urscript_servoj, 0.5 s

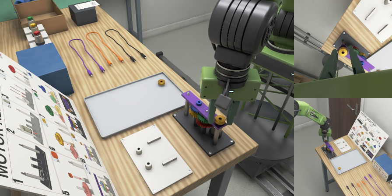R joints -15 29 112 0 39 -30, 741 183 92, 0 0 -100, 71 -71 0, 32. Torso joints 552. Camera 1102 401 514, -44 -62 -66, -80 60 -4
servoj([-0.2622, 0.5102, 1.9497, 0.0026, 0.6765, -0.5253])
rq_move(178)
set_torso([0.552])

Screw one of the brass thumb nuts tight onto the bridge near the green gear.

servoj([-0.2618, 0.5112, 1.9484, 0.0031, 0.6815, -1.3413])
